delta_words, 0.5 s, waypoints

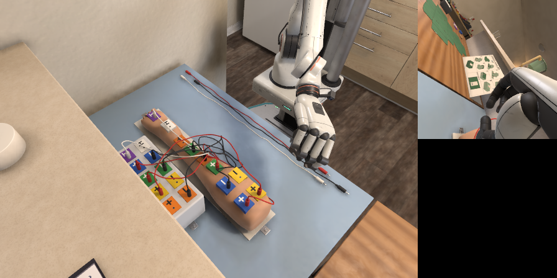R 243 691 443, -35 80 -50, 26 -43 -87, 8, tips 24 46 154, 25 88 157, 9 62 103, -14 57 93, -30 56 84. Base. Camera 860, -3 79 62, 100 3 0

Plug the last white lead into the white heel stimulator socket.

R right 49 down 16 away 24 tipaway 6 cw 9 tipright 20 close 1t499500500i500500500m500500503r500500501l500500500 B500500500
